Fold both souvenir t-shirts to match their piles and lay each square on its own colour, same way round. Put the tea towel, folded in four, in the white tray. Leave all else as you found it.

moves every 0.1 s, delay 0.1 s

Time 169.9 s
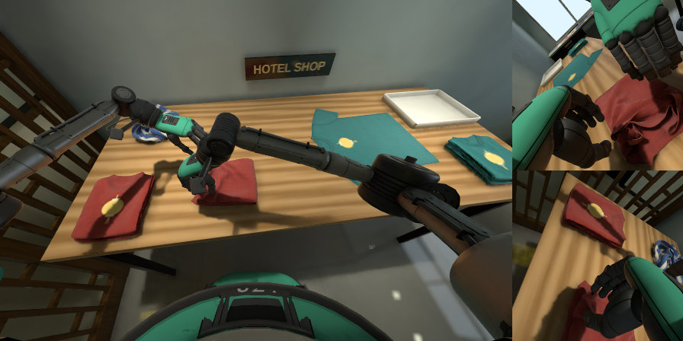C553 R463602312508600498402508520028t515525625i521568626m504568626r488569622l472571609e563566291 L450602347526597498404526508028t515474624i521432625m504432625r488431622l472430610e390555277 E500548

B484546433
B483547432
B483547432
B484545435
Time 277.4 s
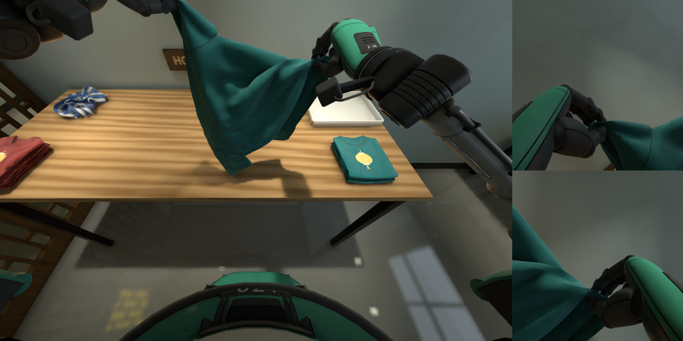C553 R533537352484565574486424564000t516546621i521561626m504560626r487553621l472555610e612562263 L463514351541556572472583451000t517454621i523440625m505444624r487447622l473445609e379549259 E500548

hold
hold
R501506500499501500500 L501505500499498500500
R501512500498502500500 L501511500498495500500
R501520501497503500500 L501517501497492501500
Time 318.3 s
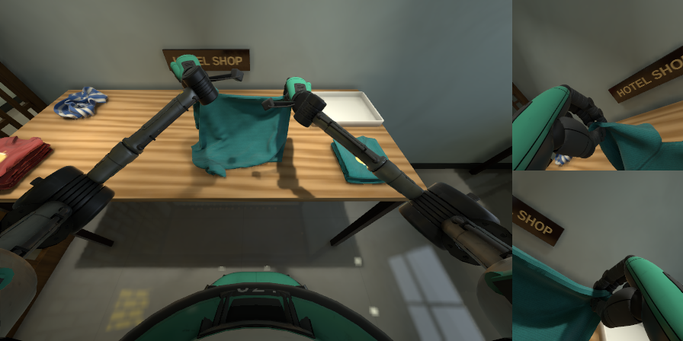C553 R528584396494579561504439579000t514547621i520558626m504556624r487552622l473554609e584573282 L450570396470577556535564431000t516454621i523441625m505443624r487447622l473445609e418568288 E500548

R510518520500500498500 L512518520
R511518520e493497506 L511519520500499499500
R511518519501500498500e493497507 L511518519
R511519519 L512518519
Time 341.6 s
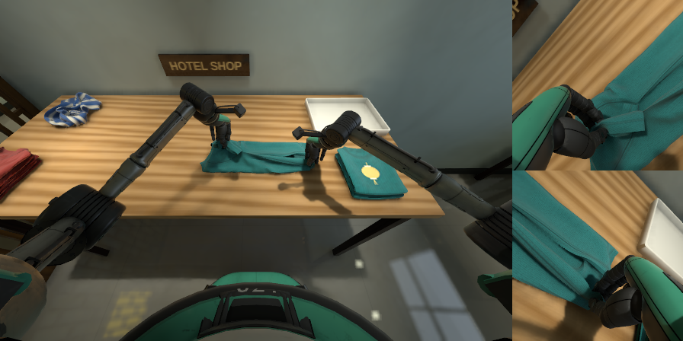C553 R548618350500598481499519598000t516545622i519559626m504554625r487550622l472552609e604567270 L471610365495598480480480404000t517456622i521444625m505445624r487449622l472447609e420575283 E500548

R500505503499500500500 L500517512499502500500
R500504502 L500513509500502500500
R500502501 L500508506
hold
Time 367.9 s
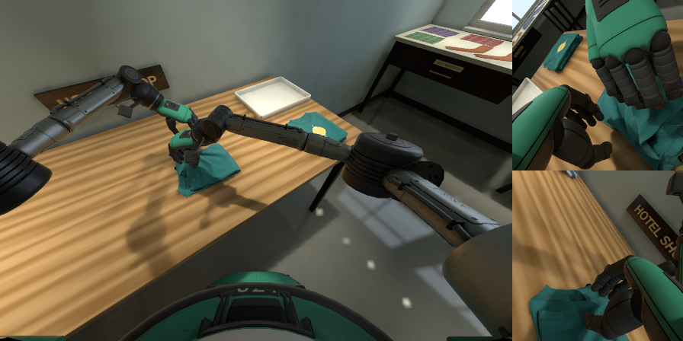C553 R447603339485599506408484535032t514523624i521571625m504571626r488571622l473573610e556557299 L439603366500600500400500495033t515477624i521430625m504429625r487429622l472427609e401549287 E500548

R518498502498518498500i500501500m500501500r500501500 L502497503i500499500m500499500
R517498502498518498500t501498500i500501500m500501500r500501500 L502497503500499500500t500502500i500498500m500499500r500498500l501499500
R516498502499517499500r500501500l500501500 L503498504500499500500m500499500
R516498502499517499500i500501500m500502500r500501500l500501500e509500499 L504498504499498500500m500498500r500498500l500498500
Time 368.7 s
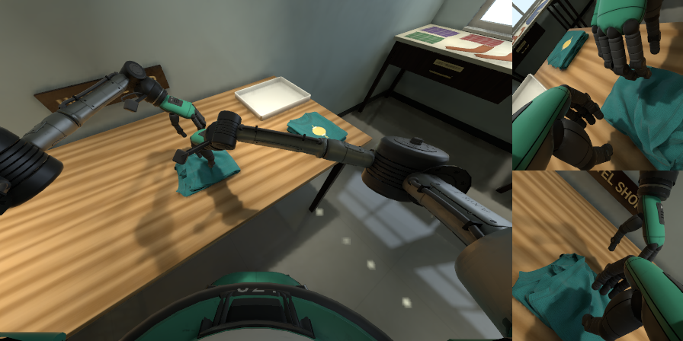C553 R461602341491599507438489577038t515520624i521574625m504574626r487574622l472576610e564559297 L441602369500600498400500491038t514479624i521427625m504426625r487426622l472424609e405548290 E500548

R513500503498517499500i500501500r500501500 L505499504499499500500m500499500l500499500
R512500503498517499500i500501500m500501500r500501500l500501500 L506500504r500498500
R511500504498517499500t500499500 L506500504t500501500l500499500
R510500504498518499500 L506500504499499500500
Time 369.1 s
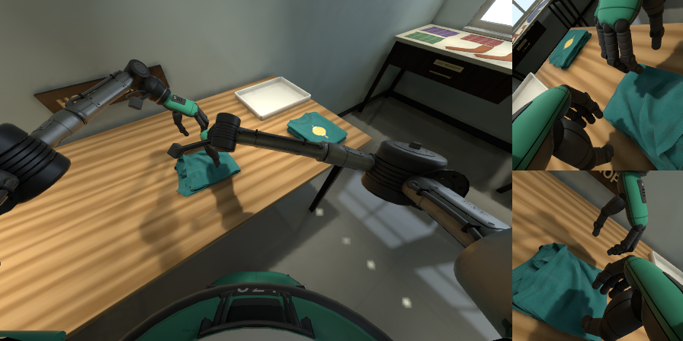C553 R467602343493600506459492591041t515519624i521575625m504575626r487575622l472577610e563561297 L444602371500600497401500490041t515481624i521425625m504425625r487424622l473423609e408548292 E500548

R509500504497518500500e493500501 L507500503
R509501504497517500500 L508500502
R509502504498517500500 L509501502499500500500
R509502504498517500500 L511502502
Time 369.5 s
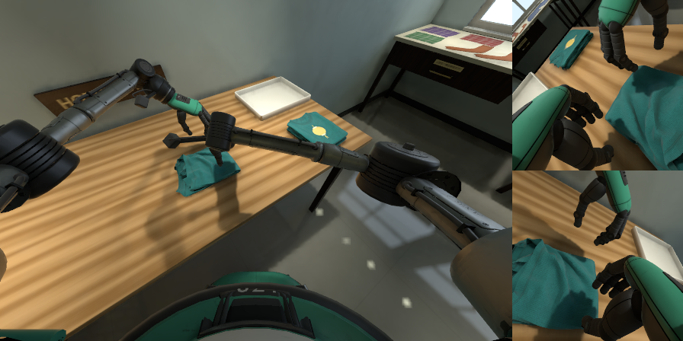C553 R471602344494600504484495599042t515519624i521575625m504575626r487576622l472577610e560561297 L447602372500600496401500489041t515481624i521425625m504425625r487424622l473422609e411548294 E500548

R509503504497517500500 L512504502499499501500
R509503504497517500500 L512504502
R508504504498517501500 L514504501499500501500
R508505504498517501500 L514505500499500501500
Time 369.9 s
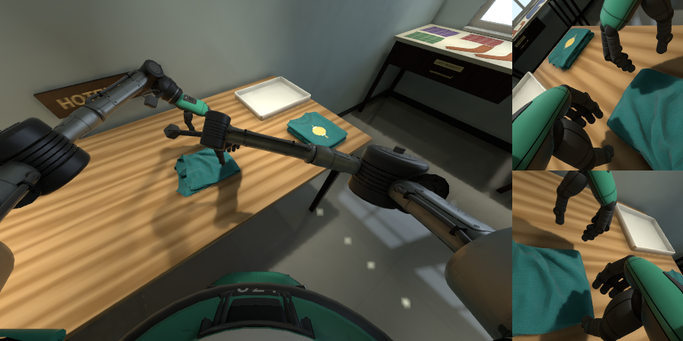C553 R475603346494600502510499600042t515518624i521575625m504575626r487576622l472577610e557563296 L452603373499600494401499488041t515481624i521425625m504425625r487424622l473422609e415549295 E500548

R507505503498517501500e491501499 L515505500499500501500
R507505503498517501500e491500500 L516506500499500502500
R507505504498517502500 L517506500498500502500
R506506504498517502500 L517506500
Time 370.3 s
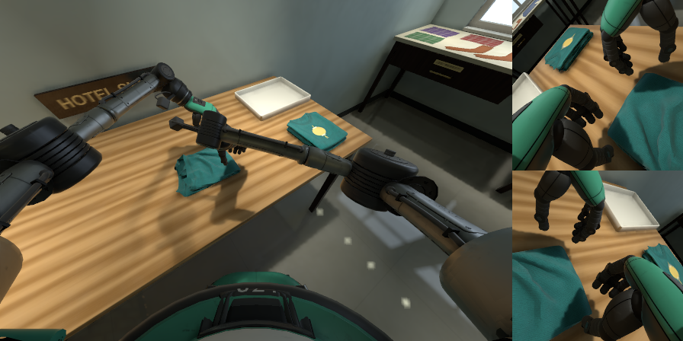C553 R478606348492600500534502594042t515518624i521575625m504575626r487576622l472577610e553564295 L458606373497600492401496488041t515481624i521425625m504425625r487424622l473422609e420549297 E500548

R505505503499513501500 L514505501499500501500
R503504501499509501500 L509504500
R502501500499505501500 L505501500
R501500500500502500500
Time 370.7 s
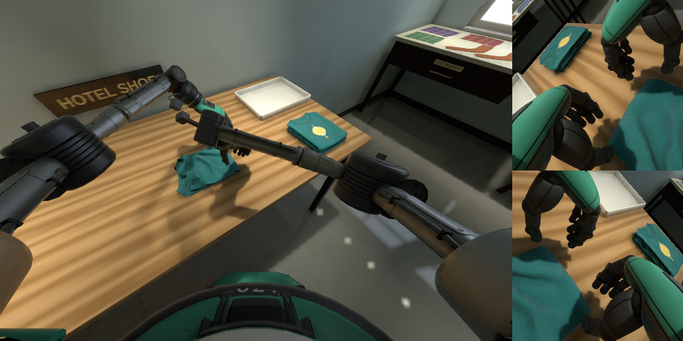C553 R479608349490599500550505586042t515518624i521575625m504575626r487576622l472577610e551565295 L463608373496599491401495488041t515481624i521425625m504425625r487424622l473422609e423550298 E500548

hold
hold
R500502500 L500503499
R500505501 L500506499
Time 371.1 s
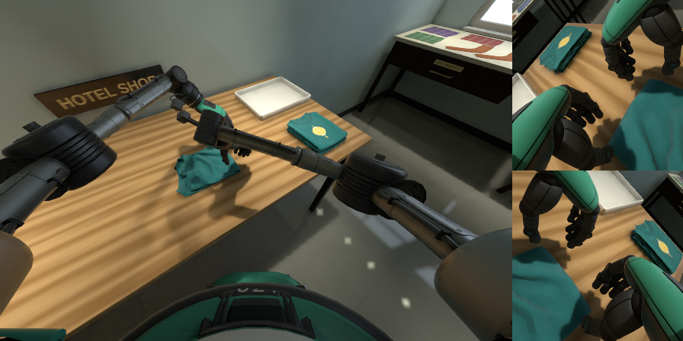C553 R480608349490599500551505586042t515518624i521575625m504575626r487576622l472577610e551566295 L464608373496599491401495488041t515481624i521425625m504425625r487424622l473422609e423550298 E500548

R500510501 L500510499
R500512501 L500512500
R500514501 L500514499
R500514501 L500514499
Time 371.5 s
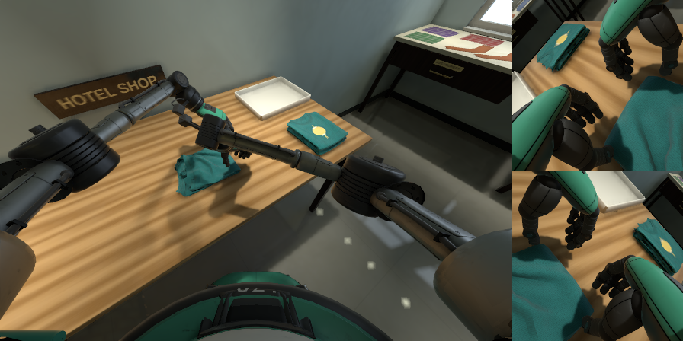C553 R480612349490599500551505586042t515518624i521575625m504575626r487576622l472577610e550567294 L464613373496599491401495488041t515481624i521425625m504425625r487424622l473422609e425552298 E500548

R500514500 L500514499
R499513500500500500500 L500514500
R500513501 L501514500
R500513501 L500513499
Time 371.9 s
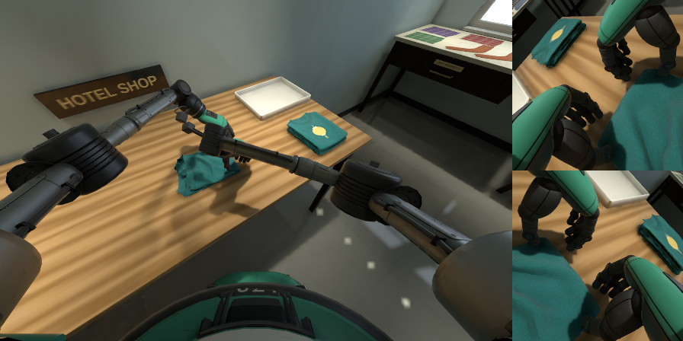C553 R479618350490600500551505586042t515518624i521575625m504575626r487576622l472577610e549569292 L463619373496599491401495488041t515481624i521425625m504425625r487424622l473422609e428554298 E500548

R500511501 L500510499
R500507501 L500508499
R500503500
hold
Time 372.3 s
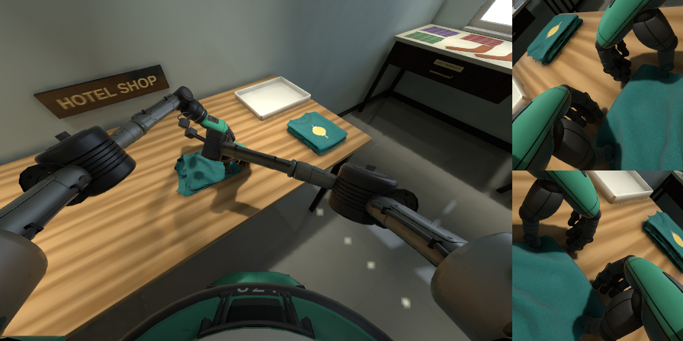C553 R479622350490599500551505586042t515518624i521575625m504575626r487576622l472577610e549570292 L464623372496599491401495488042t515481624i521425625m504425625r487424622l473422609e429555298 E500548

hold
R500500500
hold
L500501500
R500501500
R500503500 L500501500
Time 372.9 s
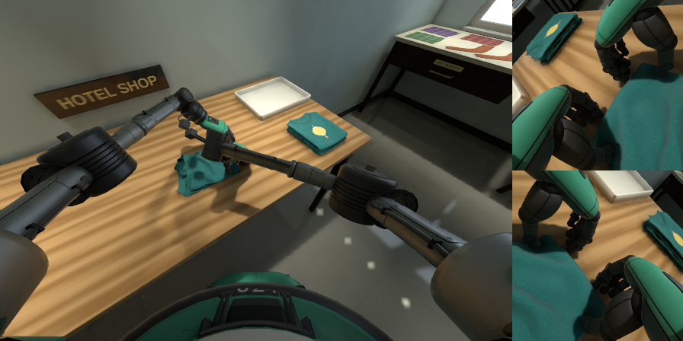C553 R479623350490599500551505586042t515518624i521575625m504575626r487576622l472577610e549570292 L463623373496599491401495488042t515482624i521425625m504425625r487424622l473422609e429555298 E500548

R500503500 L500501500
R500503500 L500502500t499501500
R500503500
R499502499t500504500i500498500m500498500r500495500l500496500 L500501499t500497500i500501500m500501500r500505500l500505500
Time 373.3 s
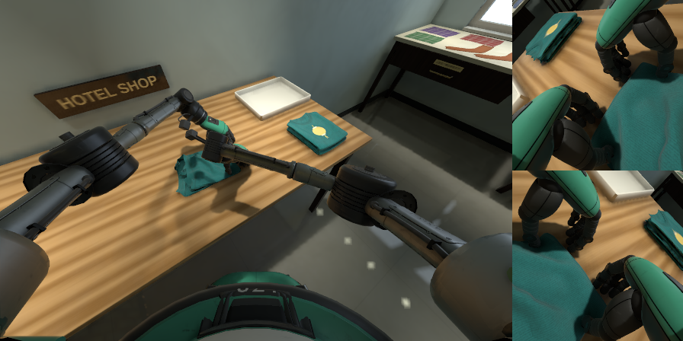C553 R479624350490599500551505586041t515519624i521575625m504575626r487576622l472577610e548571291 L463624373496599491401495488042t515482624i521425625m504425625r487424622l473422609e430555298 E500548

R499502498t501512498i500494499m500496499r500494500l500494500 L499501499t501490498i500505499m500503499r500507500l500506500
R499502498t502522495i500489498m501493498 L497502500t500495500i500504500m500504500r500504500l500503500
R499502498t503528492i500485497m501492498r500496500l500496500 L497501500t501492499i500504500m500503500r500504500l500503500
Ri500488497m500492498r500496500l500496500 Lt501484497i500508499m500505499r500503500l500503500
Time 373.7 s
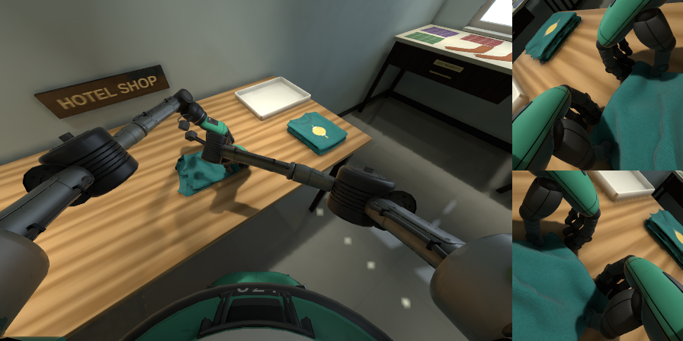C553 R479624350490599500551505586014t517538621i521565624m504568624r487569622l472571610e548571291 L463624373496599491401495488032t515476624i521429625m504429625r487430622l472427609e430555298 E500548

R499501499t501514495i499491498m500493499r500495500l500495500 L498502500t502473491i499515496m500508497r500504500l500504500
R499501498t500510497i499491498m500494499r500495500l500494500 L498502499i499514496m500508498r500504500l500504500
R499502497t500508497r500496500 L498501499t501484494i500510497m500507499r500505500l500505500
R499502498t501511496i500489497m500495499r500496500l500496500 L497500500i500509498m500505500r500504500l500505500
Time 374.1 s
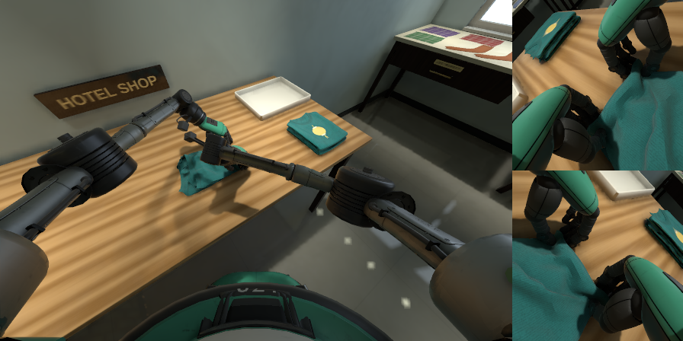C553 R478625349490599500551505586005t517543620i520563624m504563623r487563622l472565610e548571291 L462625372496599491401495489005t516457619i520438623m504436623r487435622l472433609e429555298 E500548

R499502498i500489497m500495499r500496500l500497500 L497501500t501489496i500510498m500505499r500504500l500504500
R498502497t501512495i500488497m500494499 L497501500t501488496i499511497m500506499r500503500l500503500
R498502497t501513494i500487496r500498500l500498500 L497502500t501487495i499512497r500503500l500503500
R498502497t501514494m500494498r500498500 L496502500i500513496m501506498r500503500l500503500
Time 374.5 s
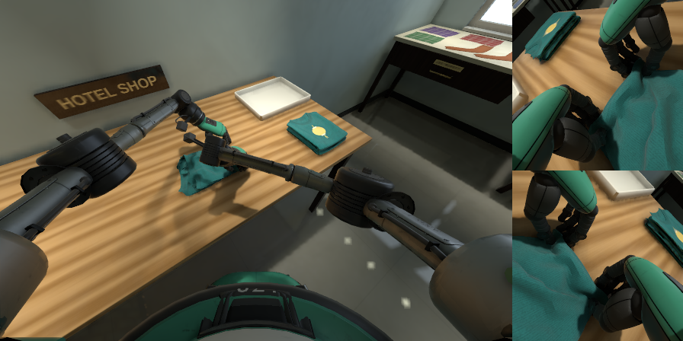C553 R478625348490599500551505586004t517543620i521562625m504562624r487560622l472562610e548571291 L461625372496600491401495488004t517457620i520438624m504438624r487440622l472438609e429555298 E500548

Ri499486496m500494498l500498500 Lt501486494i500514496m501506498r500503500l500503500
R499503498 Lm501507498
Rt500515493m501493498r500499500
Ri499485495r500499500l501499500 Lt501485493i499515495m500507498r500501500l500501500
Rt501516493 Lt501484493r500502500l500502500
